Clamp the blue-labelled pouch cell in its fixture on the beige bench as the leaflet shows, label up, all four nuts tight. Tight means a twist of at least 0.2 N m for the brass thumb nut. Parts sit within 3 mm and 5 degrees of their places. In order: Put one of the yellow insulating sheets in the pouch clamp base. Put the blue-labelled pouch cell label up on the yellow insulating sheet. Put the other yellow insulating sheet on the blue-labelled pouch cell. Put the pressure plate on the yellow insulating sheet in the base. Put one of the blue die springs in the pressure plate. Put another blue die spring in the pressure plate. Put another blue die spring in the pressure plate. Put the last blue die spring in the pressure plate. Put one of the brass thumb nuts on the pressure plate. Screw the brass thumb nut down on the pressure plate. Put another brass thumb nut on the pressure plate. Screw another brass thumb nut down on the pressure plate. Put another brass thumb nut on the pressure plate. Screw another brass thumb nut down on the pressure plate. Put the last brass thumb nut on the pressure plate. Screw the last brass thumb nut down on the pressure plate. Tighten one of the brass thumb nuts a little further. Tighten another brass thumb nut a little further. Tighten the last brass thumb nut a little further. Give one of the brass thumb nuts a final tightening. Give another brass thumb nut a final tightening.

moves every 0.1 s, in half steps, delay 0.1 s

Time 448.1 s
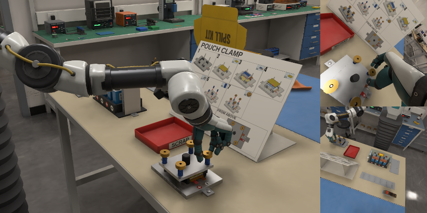C523 R529608427500600500574500567041t515519624i523574625m506575625r490540566l478539560e434547418

hold
hold
Rt500506500i500495500m500495500
hold
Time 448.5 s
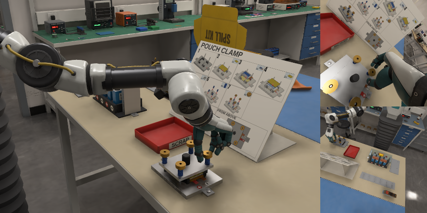C523 R529609427500600500574500567039t515520625i523573625m506574625r490540566l478539560e434547419

Ri500495500m500495500
Rt500505500i500495500m500495500
Rt500504500i500495500m500495500
Rt500504500i500495500m500495500
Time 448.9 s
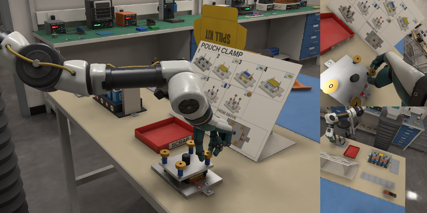C523 R529609427500600500574500567025t515527625i524566626m506567625r490540566l478539560e434547419

Rt500505500i500495500m500495500
Rt499500500i500495500m501495500
Rt500499500i500499500m501495500
Rt500508498i499496499m500497499r500500499
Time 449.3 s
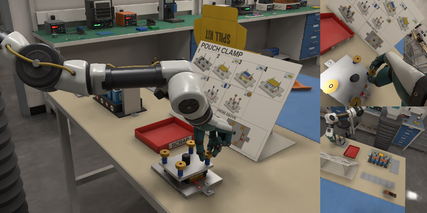C523 R529608427500600500574500567021t515527625i524563626m507563626r490540566l478539560e434547419

Rt502523493i498490497m499492496r500500497l500500498
Rt504535486i498484494m499487493l501500497
Rt505536484i498482493m499485492r500500497
Rt505535485i497481493m499484492r500500497l501501497
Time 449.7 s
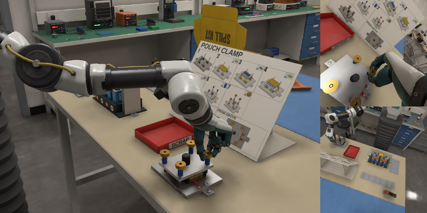C523 R529609427500600500574500567017t515530624i525562626m506562625r490540563l479539557e434547419

Ri496482493r500500497
Rr500500497l500500498
Rr500500497l500500498
hold
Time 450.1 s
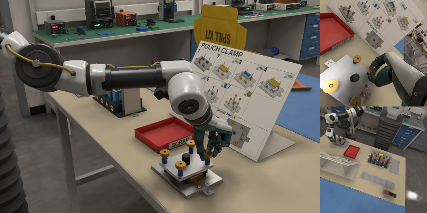C523 R529609427500600500574500567016t514530624i524562626m505562625r490540560l479540554e434547419

R496494500500510500500r500501497l500501498
R496494500500518498500
R496494500500522498500
R496494500500524500500t507534485r500501499l500501498
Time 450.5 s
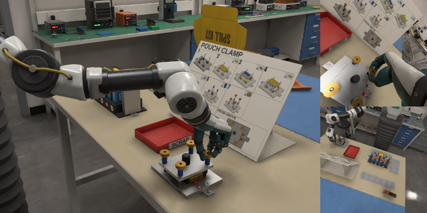C523 R529609427500600500580500559016t513531624i524562626m505562625r490540557l478541552e431551417

R496494502500524500500
R496494502500522498500
R496494500500522498500i497481493r500502499
R496494500500524500500
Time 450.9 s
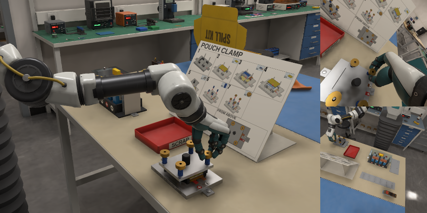C523 R528609427501600500589499545016t513531624i525562626m505562625r490542556l478542551e427555415

R498494502500524500500
R498494502500522500500
R496494502500522500500
R496494502498524500500t510534485i494482492
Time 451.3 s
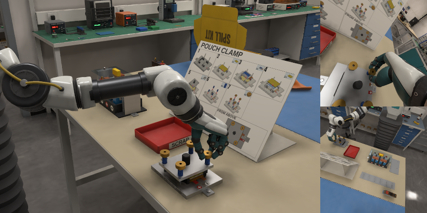C523 R528609427500600500596500529015t512531624i526561625m505561625r490543556l478542551e425558416

R498494500498524500500
R498494500500522500500
R496494500500522500500
R496494500500524498500t511535484i498480492
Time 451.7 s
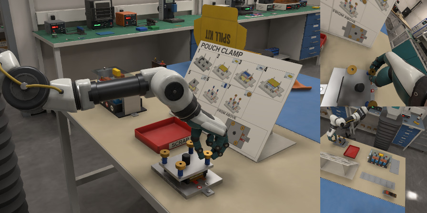C523 R528609427500600500599500513016t512531624i523563626m505561624r490543556l478542551e424560418

R496494500500524498500
R496494502500524500500
R496494502500522500500
R498494502498522500500t512534484i495479491
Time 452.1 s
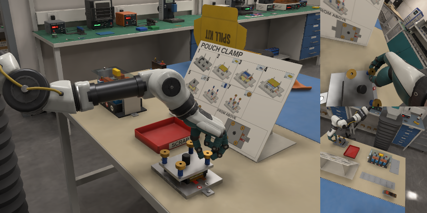C523 R528609427501600500600499496015t513531624i525562625m505561624r490543556l478542551e423561420

R498494502498524500500
R496494502500524500500
R496494500500518500500
R498494500500510500500
